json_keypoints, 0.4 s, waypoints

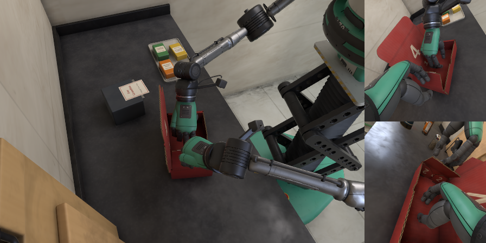R 535 89 18, -3 2 -100, 24 97 1, 30, tips 15 25 124, 24 69 126, 7 69 126, -10 40 66, -22 39 60. L 528 218 98, -9 -8 -99, -61 79 -1, 22, tips 15 -28 124, 23 -64 125, 6 -65 125, -10 -40 66, -22 -39 60. Base. Camera 632 571 743, -9 -61 -79, -99 15 0
{"right": {"points": [537.8, 86.8, 137.7, 528.8, 64.9, 17.5, 540.5, 113.1, 18.1], "thumb": [15.0, 24.6, 124.2], "index": [23.8, 69.4, 125.5], "middle": [6.6, 68.9, 125.6], "ring": [-9.9, 40.2, 66.1], "little": [-21.6, 38.7, 59.6]}, "left": {"points": [537.8, 227.7, 217.1, 514.7, 234.6, 97.7, 540.3, 201.8, 98.1], "thumb": [15.5, -28.2, 124.2], "index": [23.3, -64.3, 125.1], "middle": [6.3, -65.2, 124.7], "ring": [-9.9, -40.1, 66.3], "little": [-21.6, -39.1, 60.0]}, "base": [0.0, 0.0, 0.000]}

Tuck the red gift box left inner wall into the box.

{"right": {"points": [533.1, 87.0, 126.5, 526.0, 59.6, 6.4, 539.7, 115.4, 6.6], "thumb": [14.9, 24.4, 124.2], "index": [24.1, 69.9, 125.7], "middle": [7.1, 84.0, 130.5], "ring": [-9.9, 40.3, 66.2], "little": [-21.3, 38.6, 59.6]}, "left": {"points": [538.5, 206.4, 188.0, 533.5, 225.9, 67.8, 539.4, 184.2, 68.2], "thumb": [15.4, -27.6, 124.1], "index": [24.4, -67.2, 125.7], "middle": [6.3, -65.3, 124.8], "ring": [-10.0, -40.2, 65.6], "little": [-21.3, -39.0, 59.5]}}
